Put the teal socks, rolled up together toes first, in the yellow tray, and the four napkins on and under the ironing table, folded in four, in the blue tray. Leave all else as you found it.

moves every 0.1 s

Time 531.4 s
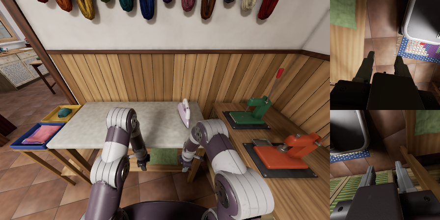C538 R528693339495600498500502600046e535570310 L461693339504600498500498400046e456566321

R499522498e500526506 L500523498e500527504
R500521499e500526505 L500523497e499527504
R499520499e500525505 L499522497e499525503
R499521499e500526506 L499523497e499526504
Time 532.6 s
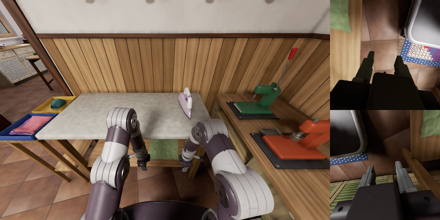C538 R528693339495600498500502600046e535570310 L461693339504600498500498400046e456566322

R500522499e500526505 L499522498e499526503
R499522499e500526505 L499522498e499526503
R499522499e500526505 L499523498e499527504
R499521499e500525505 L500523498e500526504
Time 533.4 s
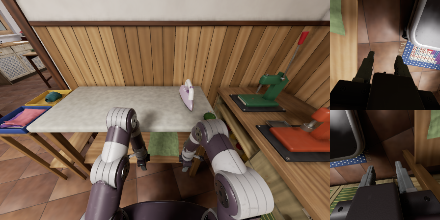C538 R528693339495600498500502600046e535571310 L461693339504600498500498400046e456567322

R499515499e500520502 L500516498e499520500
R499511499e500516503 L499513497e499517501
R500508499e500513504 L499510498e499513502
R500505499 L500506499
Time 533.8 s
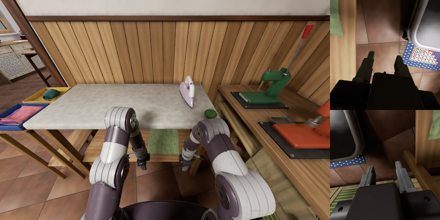C538 R528691339495600498500502600046e535569310 L461691339504600498500498400046e456565321

hold
hold
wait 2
R499503499 L499503498
R499507499e500511505 L499508498e499511503
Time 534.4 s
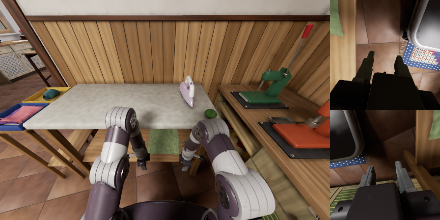C538 R528691339495600498500502600046e535570310 L461691339504600498500498400046e456566321

R500512499e500516504 L499513498e499516503
R500516498e500521504 L500517498e499521503
R500520499e500524505 L500521499e500524504
R499525499e500528507 L500526498e500528506
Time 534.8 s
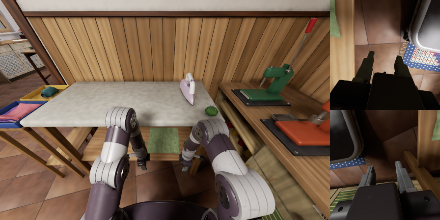C538 R528691339495600498500502600046e535570310 L461692339504600498500498400046e456566322

R499525499e500527507 L499525498e500528506
R499521499e500525505 L499522498e499525504
R500520499e500524504 L500521499e499524503
R500521500e500524505 L500522499e500525503
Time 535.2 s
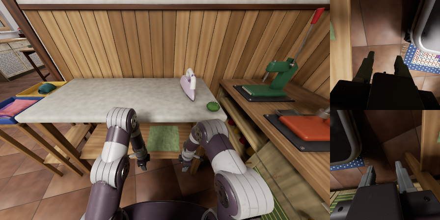C538 R528693339495600498500502600046e535572311 L461693339504600498500498400046e456568322

R500521500e500525505 L500522498e499525503
R500521499e500525504 L499523498e499525503
R500522499e500526504 L499523498e499526503
R499523499e500526504 L500523498e499526503
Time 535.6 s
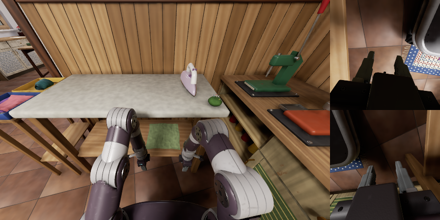C538 R528693339495600498500502600046e535571311 L461693339504600498500498400046e456567323

R499521499e500525504 L500522498e500525503
R499521499e500524504 L500522499e500525503
R500522499e500525505 L499523499e499526503
R500522499e500526504 L499523498e499526503
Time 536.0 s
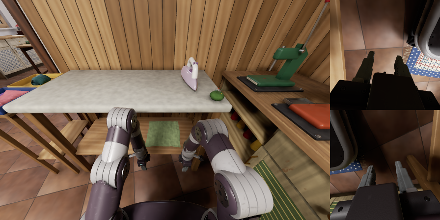C538 R528693339495600498500502600046e535571311 L461693340504600498500498400046e456567323

R500521499e500525504 L500522498e499525503
R500521499e500524504 L500521499e500524503
R500521499e500524504 L500521499e500524503
R499519500e500523503 L499520498e499523502
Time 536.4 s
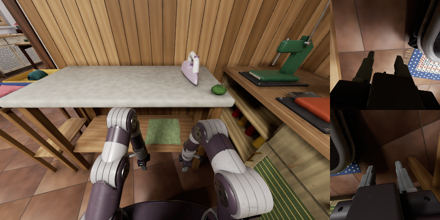C538 R528693339495600498500502600046e535572311 L461693340504600498500498400046e456568323

R499520500e500524503 L499521498e499524502
R500522499e500525504 L500523499e500526503
R500521499e500525504 L500523499e500525503
R500519499e500523503 L500520498e499523502
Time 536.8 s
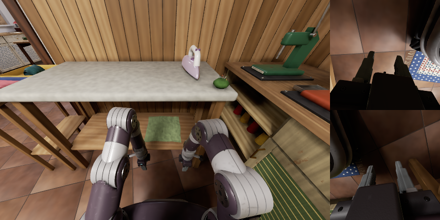C538 R528693339495600498500502600046e535571311 L461693340504600498500498400046e456567323

R500515500e500519501 L500515498e499519499
R500510499e500514502 L500510499e499514500
Re500508503 L499505499
hold
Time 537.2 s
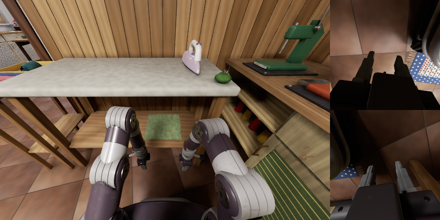C538 R528691340495600498500502600046e535570311 L461691340505600498500498400046e456566322

hold
L500502499
hold
R499501501 L500501500
R497498510 L498498509501500500500
R496493520501500499500 L497494519
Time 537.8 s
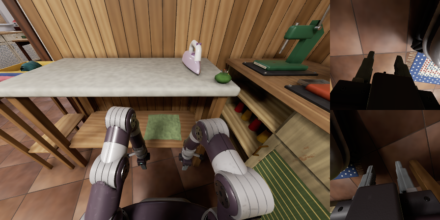C538 R528690341495600498500502600046e535570311 L461691341504600498500498400046e456566322

R495491525502500498500 L496492524501500501500
R494491525 L495492525502500501500
R494491525501499499500 L495492525502500501500
R495491526502499499500 L496492526502500501500
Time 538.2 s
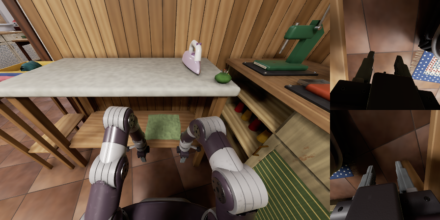C538 R526686352497600500500500600046e533570313 L459687352503600500500500400046e454565322

R495491526502500499500 L496492525
R495492526502500499500 L496492525502500501500
R496495525 L497495525
R498499523 L499499524
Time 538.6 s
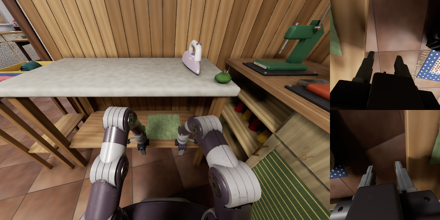C538 R524683363498600502499498600046e532572317 L458683362502600502500502400046e454567323

R499501523 L500501523
R500501523 L500501523
R500501524 L499501524
R499501524 L499501524
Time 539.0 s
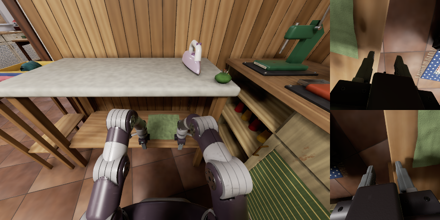C538 R524683374498600502499498600046e532578322 L458683374502600502500502400046e453572326

R499501524 L499501523
R500501523 L500501523
R500503520 L500503520
R499504516 L500505516
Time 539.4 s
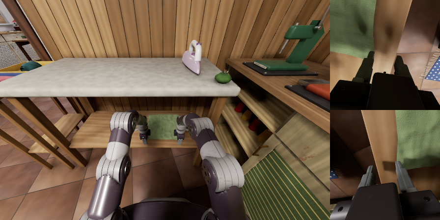C538 R524683384498600502499498600046e532584327 L458684384502600502500502400046e453579330

R499505514 L499505514
R500505514 L499505515
R500505515 L500505514
R499505514 L500505513
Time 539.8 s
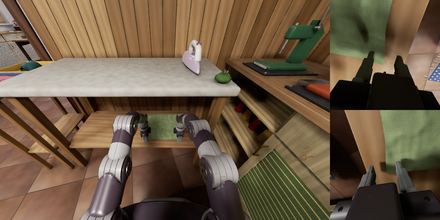C538 R524685391498600502499498600046e532591330 L458686391502600502500502400046e453586333

R499503508 L500503508
hold
R500500499
hold
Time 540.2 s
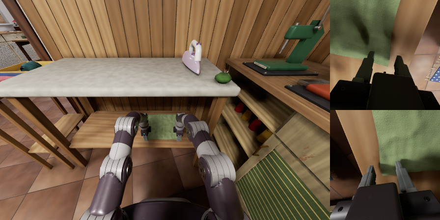C538 R523686394498600502499498600046e532594331 L458686393502600502500502400046e453588334

L499501499
hold
hold
R498499499
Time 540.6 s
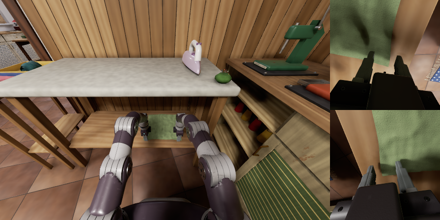C538 R524686394498600502499498600046e532594331 L458687393502600502500502400046e453589334

hold
hold
R500501498
hold
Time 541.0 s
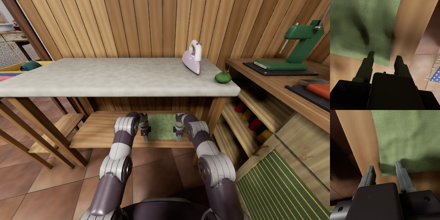C538 R523686394498600502499498600046e532594331 L458687393502600502500502400046e453589334

R500501498 L500502498
R501503498 L500504497
R501505497 L500505496500499500500
R501506497 L500505496
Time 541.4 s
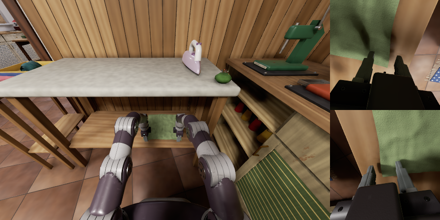C538 R523687393498600502499498600046e532594331 L458688393502600502501502400046e453589334

R501505497 L500505496
R501506498 L500506497
R500506498 L500506498
R500506498 L500506499
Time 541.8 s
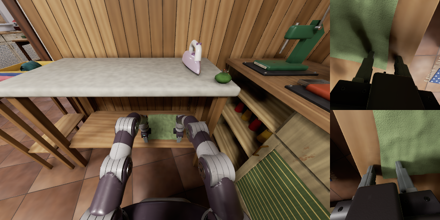C538 R524689393498600502499498600046e532595331 L458690392502600502501502400046e453590334

R500505498 L499505499
L499504499
hold
L500500498
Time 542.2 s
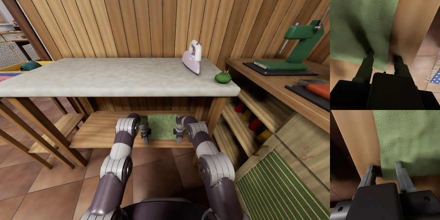C538 R524691393498600502499498600046e532596332 L458692392502600502501502400046e453591334

hold
L500500499
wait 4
L500502499
R500502498 L500503499
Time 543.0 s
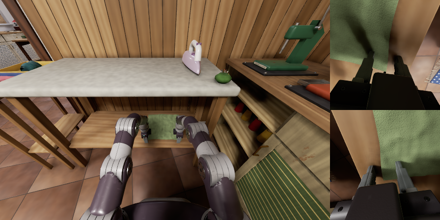C538 R524691393498600502499498600046e532596332 L458691392502600502501502400046e453591334

R500502499499500500500 L500504499
hold
R500503498 L500503498
R500503499500500500497 L500503499500500500496
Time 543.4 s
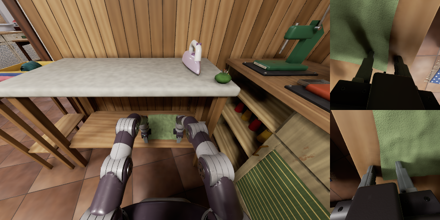C538 R524691393498600502499498600045e532597332 L458692392501600502501502400046e453591335

R500502500 L500503500
R500502501500500500493 L500503503501500499493
R500502502 L500503503
R500502502500500500494 L499503503501500500493
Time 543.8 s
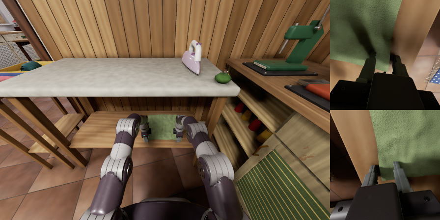C538 R524691394498600502499498600037e532598333 L458692393502600501501501400038e453592335

R500502502 L499502503
R500502501501500500493 L500502502501500500493
R500502502 L500502503
R500502501500500500493 L500503502502500499493
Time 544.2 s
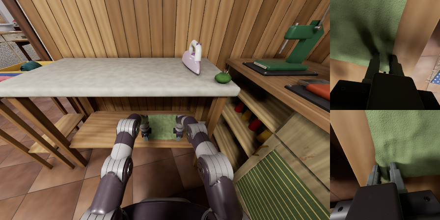C538 R524691395498600503499497600024e532598333 L458692394501600502502502400024e453594335

R500502502501500500500 L499503502
R500502502501500500495 L499503502501500500494
R500503502501500500500 L499503503
R500503501501500500497 L500503502502501500497
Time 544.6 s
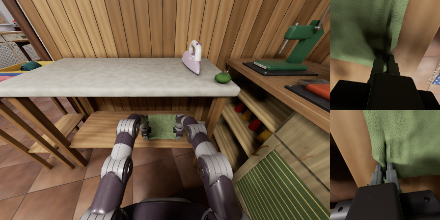C538 R524691397498600504499496600012e532599333 L458692396501600504502504400012e453594335

R500502500502500500500 L500502502
R500502500502500500497 L500502501502500500497
R500502501 L500502501503500500500
R500502501501500500500 L500503500
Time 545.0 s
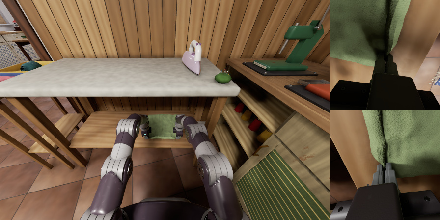C538 R524691398499600506499494600007e532599333 L458692397501600507501507400007e453593335

hold
L499503500501500499497
hold
hold
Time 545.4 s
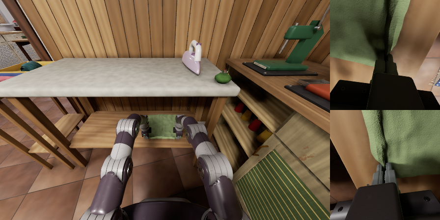C538 R524691398499600507499493600007e532599333 L458692397502600507501507400006e453593335

R500499498 L500500500
R499496496 L500497498
R499494494502500500500 L500494496
R499493493 L500492495501501500500
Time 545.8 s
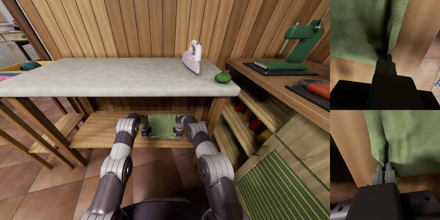C538 R523689397499600508499492600007e532596332 L458690396502600507501507400002e453591334

R500494487 L500494488500501500497
R501495480 L500495480500500500500
R501495477 L501496477
R501496477 L501497477500500500504
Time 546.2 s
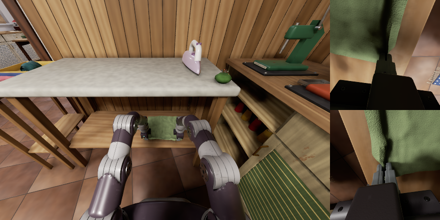C538 R524687390498600509499491600007e532588328 L458688390502600508501508400002e453583332

R501496477 L501497477
R501497477 L500497477
R501498476 L501498476
R502499474499500501500 L501499474
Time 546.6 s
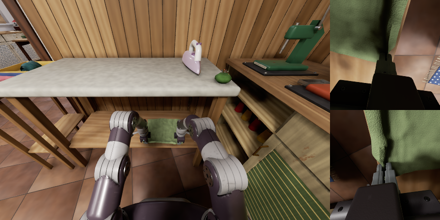C538 R524686380498600509499491600007e532581323 L459686380502600508501508400002e454576328

R502500473 L501500473
R502501473 L501501473500500499500
R501501473 L502501473
R502500474500500501500 L502500474
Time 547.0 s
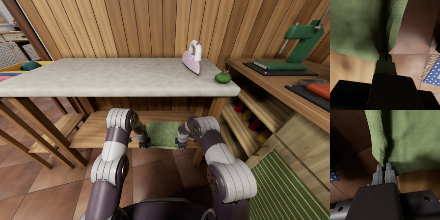C538 R525686369497600508499492600007e533575318 L459686368503600509501508400002e454570325

R502500474 L501501474499500499500
R502500473 L501501474
R502501474 L502501474
R502501475499499500500 L502501475
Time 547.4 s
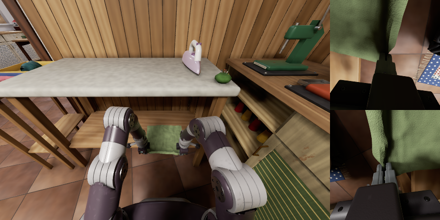C538 R526686358496600509500491600007e533570313 L460686358503600508501508400002e455565322

R502501475 L502502475499500499500
R502501475499500501500 L502502475
R502501475 L502501475
R502502475 L502502475499501499500
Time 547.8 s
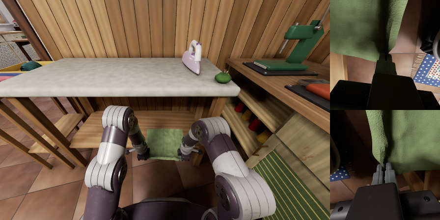C538 R527686347495600507499492600007e534567309 L461686347504600507501507400002e456563319

R502501475499500500500 L502503474
R502501477 L501503475499500499500
R501501486 L499503483
R500501495 L499503492
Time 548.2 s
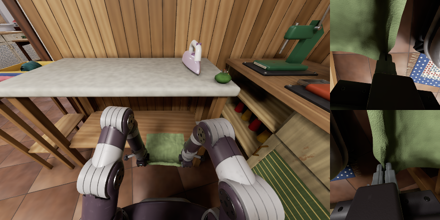C538 R527686339495600507499493600007e534565306 L462687339505600506500506400002e456562316

L499503496
hold
L499502498500500500500
hold
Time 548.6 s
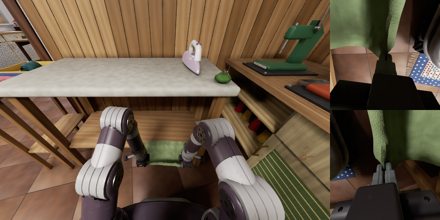C538 R527686338495600507499493600007e534565305 L462687338505600506500506400002e456562316

R500501500
hold
hold
R500500500
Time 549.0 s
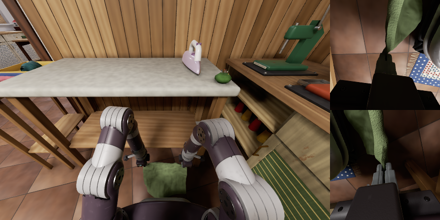C538 R527686339495600506499493600007e534565306 L462687338505600506501506400002e456562316

hold
hold
hold
hold
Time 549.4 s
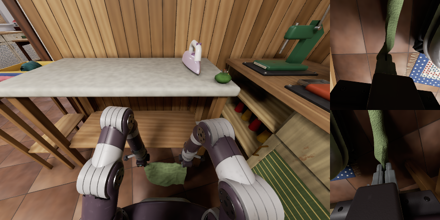C538 R527686339495600506499493600007e534565306 L462687338505600506501506400002e456562316

hold
hold
hold
hold
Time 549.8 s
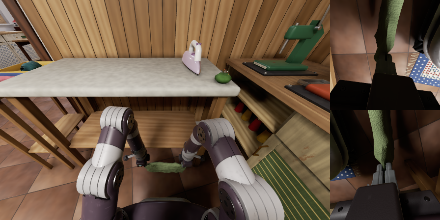C538 R527686339495600506499493600007e534565306 L462687338505600506501506400002e456562316

hold
hold
hold
hold
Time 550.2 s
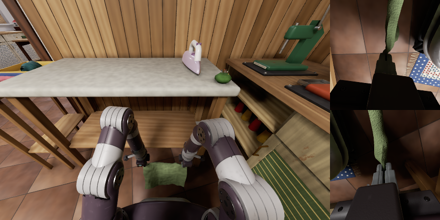C538 R527686339495600506499493600007e534565306 L462687338505600506501506400002e456562316

hold
hold
hold
hold
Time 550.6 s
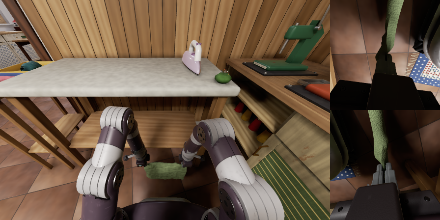C538 R527686339495600506499493600007e534565306 L462687338505600506501506400002e456562316

hold
hold
hold
hold
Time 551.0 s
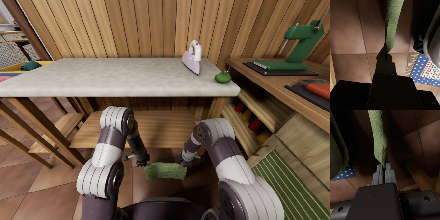C538 R527686339495600506499493600007e534565306 L462687338505600506501506400002e456562316

hold
hold
hold
hold
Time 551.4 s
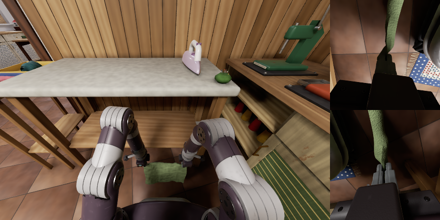C538 R527686339495600506499493600007e534565306 L462687338505600506501506400002e456562316

hold
hold
hold
hold
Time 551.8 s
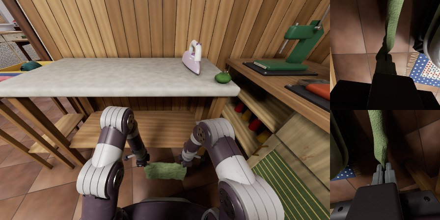C538 R527686339495600506499493600007e534565306 L462687338505600506501506400002e456562316

hold
hold
hold
hold
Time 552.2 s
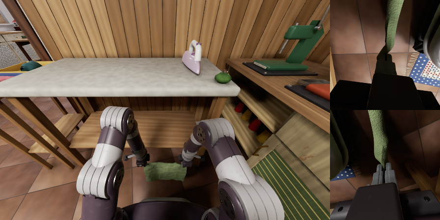C538 R527686339495600506499493600007e534565306 L462687338505600506501506400002e456562316

hold
hold
hold
hold
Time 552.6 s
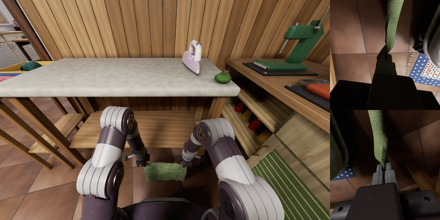C538 R527686339495600506499493600007e534565306 L462687338505600506501506400002e456562316

hold
hold
R500500499
R500498499 L499500497
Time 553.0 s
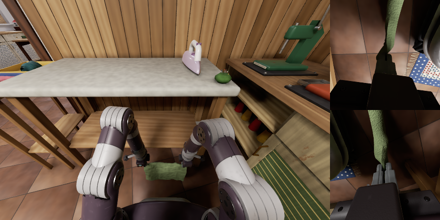C538 R527686339495600506499493600007e534565306 L462687338505600506501506400002e456562316

R500494499e501497504 L499496497e500498504
R500490500e501493505 L499492498e500494505
R500488500500500500500e501491505 L499489498e500491505
R500485499e501488504 L499487498e500489505
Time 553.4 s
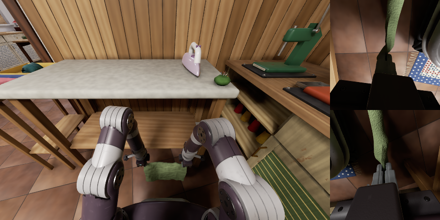C538 R527686339495600506499494600007e535565305 L462686338505600506500505400002e456561316

R500481499e501485503 L500484498e500485504
R500479499e501483503 L499481497e500483503
R499478500e501482503 L499479497e500481503
R499477500e500481504 L499479497e500481504
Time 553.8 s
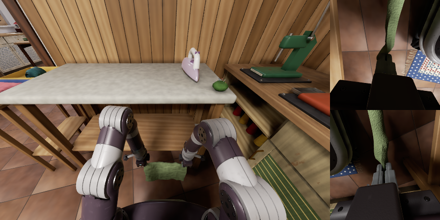C538 R527685339495600506499494600007e535564304 L462685338505600506501506400002e456560315

R500479499e500481505 L499481498e500482505
R500479499e501482505 L499481498e500483505
R500480499e501483505 L499482497e500483505
R500478499e501482504 L499480497e500482505
